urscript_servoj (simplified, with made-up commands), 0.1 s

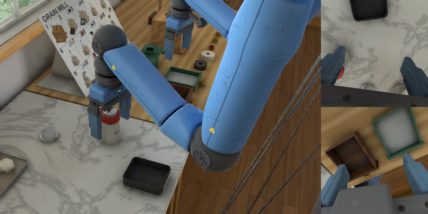R joints 7 16 93 0 -110 -7, 525 -270 160, 0 0 -100, 0 -100 0, 94. L joints -7 1 114 0 -115 7, 427 173 166, 0 0 -100, 0 100 0, 94. Torso joints 746. Base. Camera -93 748 783, 44 -68 -59, -81 -59 7
right: servoj([0.1225, 0.2818, 1.6313, -0.0003, -1.9128, -0.1223])
right: rq_move(0)
left: servoj([-0.1228, 0.0254, 1.9819, -0.0002, -2.0076, 0.1227])
left: rq_move(0)
set_torso([0.746])
set_base([0.000, 0.000, 0.0000])

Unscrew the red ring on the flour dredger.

right: servoj([0.1120, 0.2746, 1.6392, 0.0012, -1.8999, -0.1505])
left: servoj([-0.1261, 0.0276, 1.9737, 0.0000, -2.0016, 0.0868])
